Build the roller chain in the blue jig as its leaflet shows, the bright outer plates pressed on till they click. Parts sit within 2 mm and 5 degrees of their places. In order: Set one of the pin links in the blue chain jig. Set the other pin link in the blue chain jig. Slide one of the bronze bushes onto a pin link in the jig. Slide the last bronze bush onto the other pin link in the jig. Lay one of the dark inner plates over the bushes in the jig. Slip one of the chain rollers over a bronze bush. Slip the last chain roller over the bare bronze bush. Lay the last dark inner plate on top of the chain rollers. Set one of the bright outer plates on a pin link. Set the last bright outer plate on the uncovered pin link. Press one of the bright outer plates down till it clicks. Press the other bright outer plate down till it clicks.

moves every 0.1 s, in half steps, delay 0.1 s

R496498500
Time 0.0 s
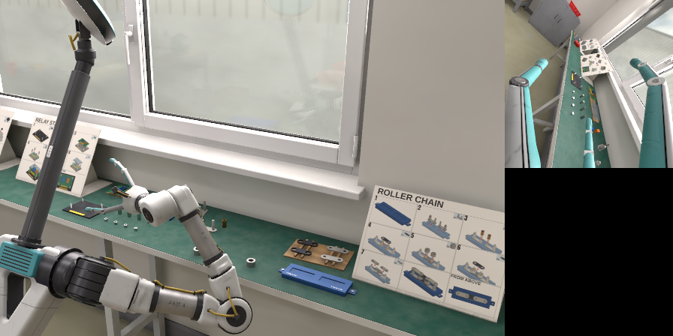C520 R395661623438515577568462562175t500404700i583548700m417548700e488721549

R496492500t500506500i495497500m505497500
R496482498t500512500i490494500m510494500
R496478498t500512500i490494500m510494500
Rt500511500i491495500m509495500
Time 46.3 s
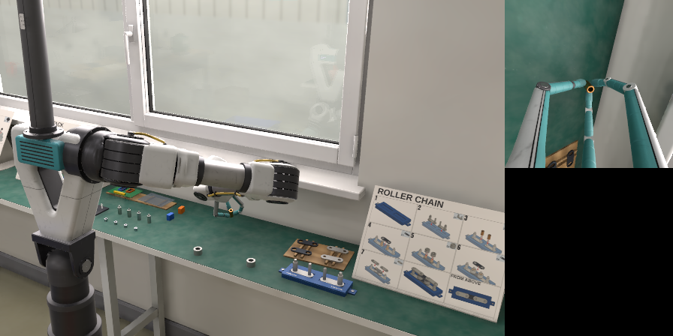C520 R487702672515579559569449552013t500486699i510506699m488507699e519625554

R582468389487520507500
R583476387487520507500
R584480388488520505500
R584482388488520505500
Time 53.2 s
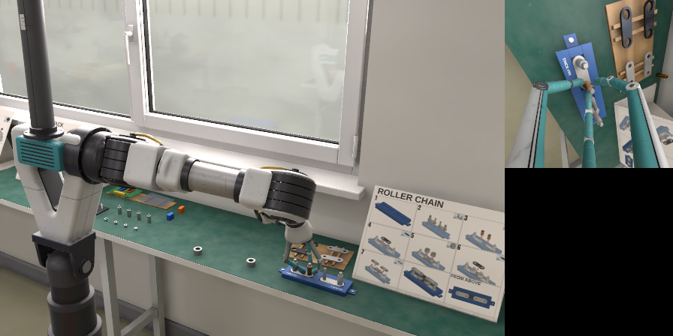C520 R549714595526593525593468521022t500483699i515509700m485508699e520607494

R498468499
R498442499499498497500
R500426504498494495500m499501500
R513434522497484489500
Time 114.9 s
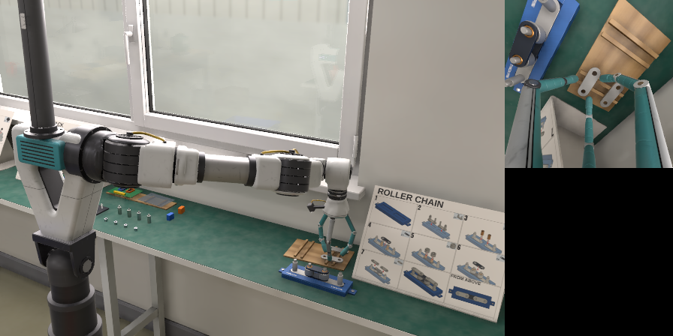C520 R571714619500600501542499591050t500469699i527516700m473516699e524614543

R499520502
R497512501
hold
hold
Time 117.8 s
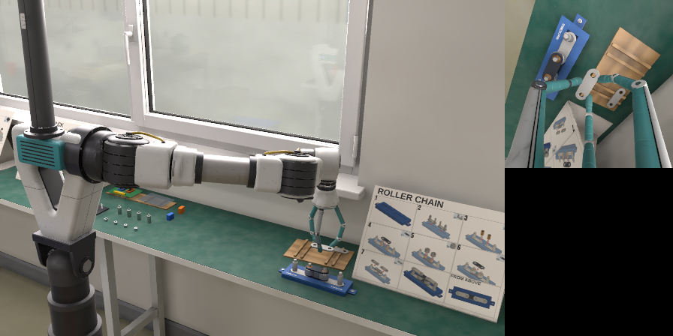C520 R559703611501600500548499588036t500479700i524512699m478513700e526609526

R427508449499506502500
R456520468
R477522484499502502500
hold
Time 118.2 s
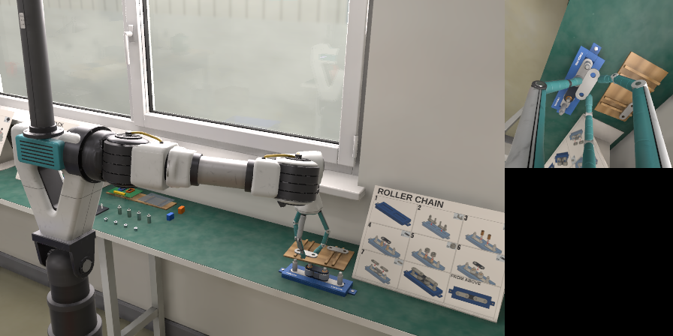C520 R546703601501600500551499586036t500479700i524512699m478513700e525607514

hold
hold
hold
hold
hold
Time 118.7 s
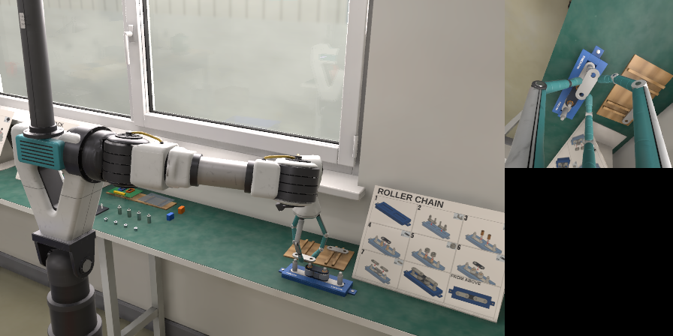C520 R545706600500600500552500586036t500479700i524512699m478513700e525607514

R497496501
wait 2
R496498498
R494500495500502500500
R491502491
R491504491501502503500
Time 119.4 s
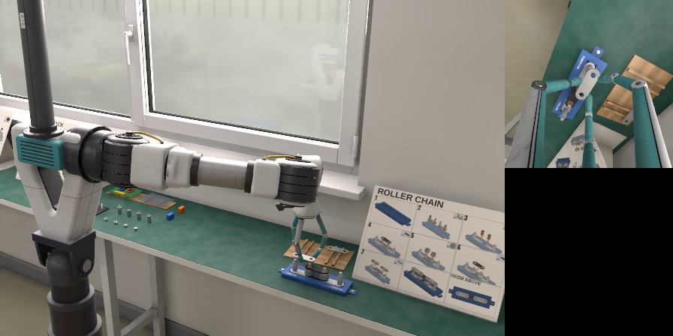C520 R545706600500600500552500585036t500479700i524512699m478513700e525607514

R493504492
R496504495
R496502498
R496502498
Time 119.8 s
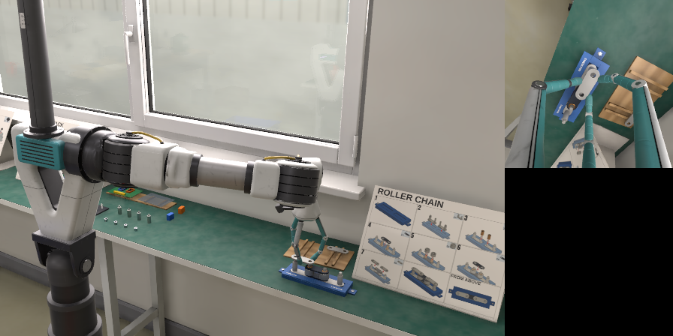C520 R544707599499600500553501585036t500479700i524512699m478513700e524608513

hold
R499500497
hold
R497498501
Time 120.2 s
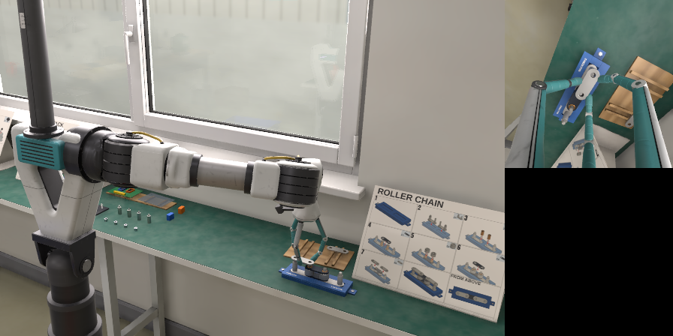C520 R544708599499600500553501585036t500479700i524512699m478513700e524608513

hold
R495498502
R494498499
R495500497
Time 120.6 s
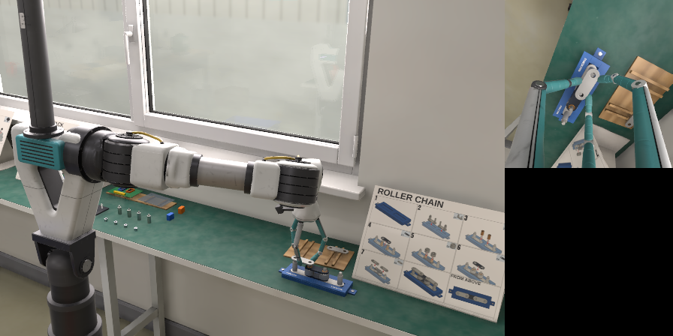C520 R544708599499600500553501585036t500478700i523512699m477512700e525608513

hold
R498500499
hold
hold
hold
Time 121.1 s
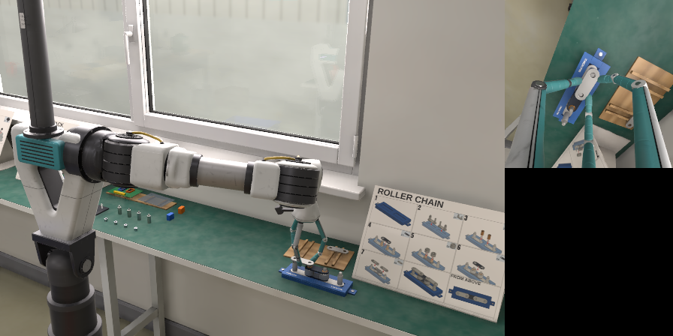C520 R544708599499600500553501585036t500478700i523512699m477512700e524608513

Rt500501500i500501501m500501500
Rt500501500i500501500m500501500
Rt500499500i501500500m499500500
R498498499t500499500i502500500m498500500
Rt500498500i503500500m498501500
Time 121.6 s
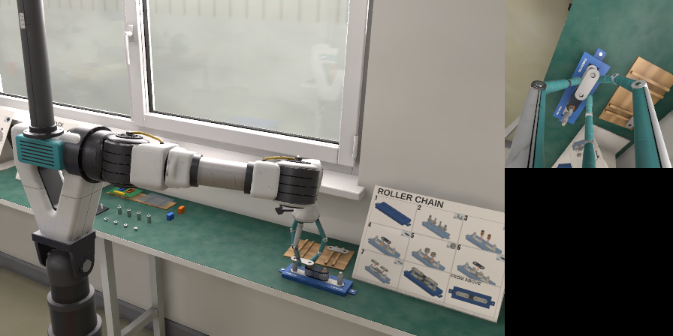C520 R544708599499600500553501585038t500477700i524513699m477513700e524608513

Rt500498500i503501500m497501500
Rt500492500i504503500m496502500
Rt500493499m498502500
Ri500502500
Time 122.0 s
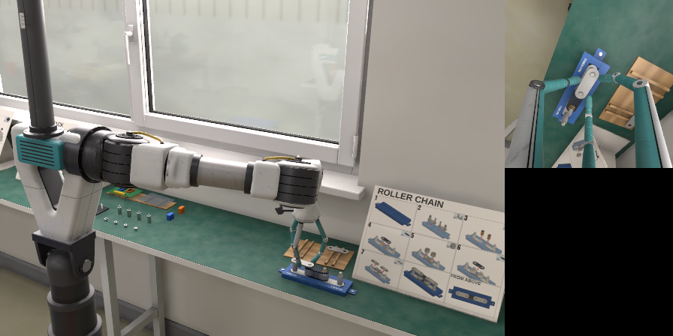C520 R544708599499600500553501585046t500473700i527514699m474514700e524608513

hold
R498484499
R499472502501500498500
R512460515510500489500
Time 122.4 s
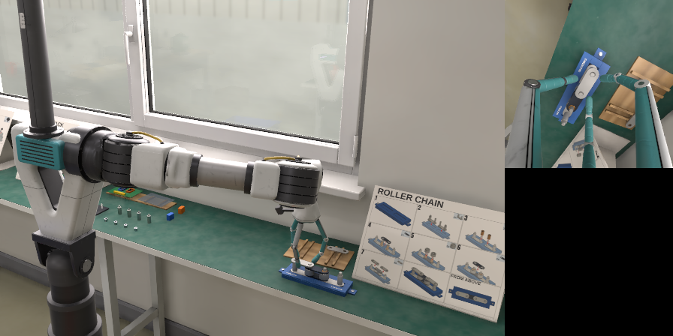C520 R544708599499600500553501585051t500468699i528516699m473516700e524608513

R530458533519498481500t500501500
R555466555527496473500
R573480573528496472500
R585496584523496478500
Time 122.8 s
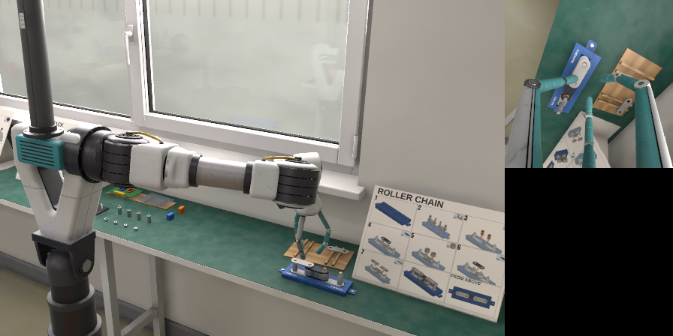C520 R549702604507599509551489585050t500469699i528516699m473516700e524607511

R589506593514496485500e510514577
R595512596503494495500e510514615
R597516597494494504500
R583528583486496513500
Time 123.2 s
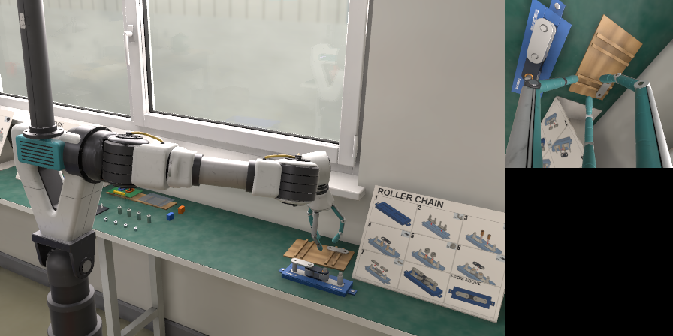C520 R565703620516597518548476585050t500469699i527516699m473516700e525609522

R565540567483496516500
R538544544483498516500
R518542523487498512500
R505528507492500507500
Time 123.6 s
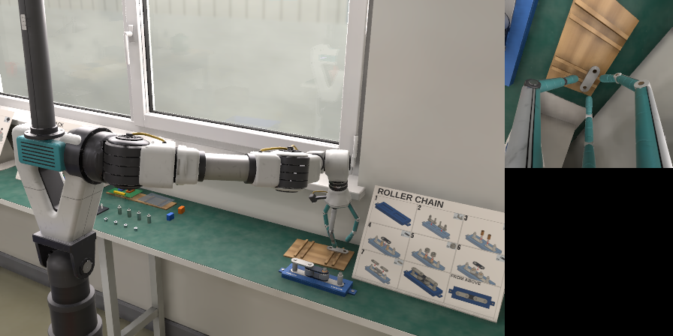C520 R577709632507599510547488588050t500469699i527516699m473516700e523614550

R498514499
hold
R496498498
hold
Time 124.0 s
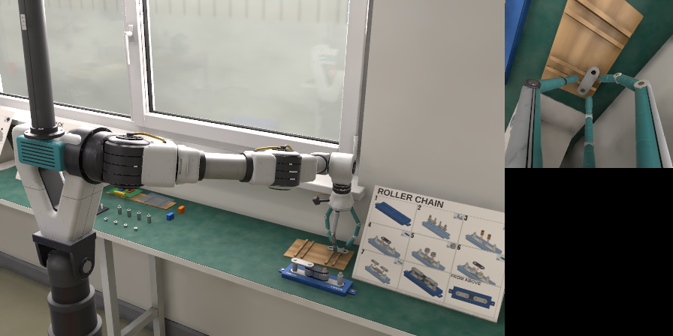C520 R578714634503600506547493588050t500469699i527516699m473516700e520616558

hold
R497506501
R497514501501498498500
R497522501
R497522501
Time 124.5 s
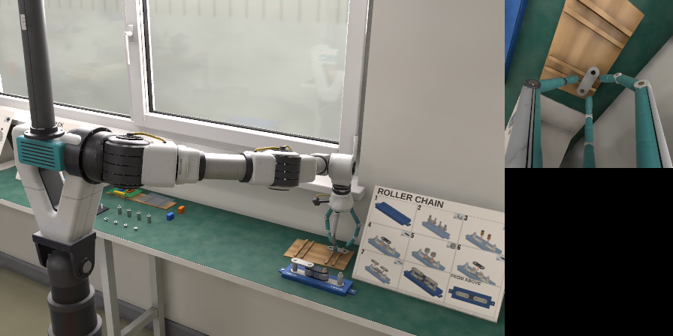C520 R578715634504600506547493588050t500469699i527516699m473516700e520617559

hold
R496504500
hold
hold
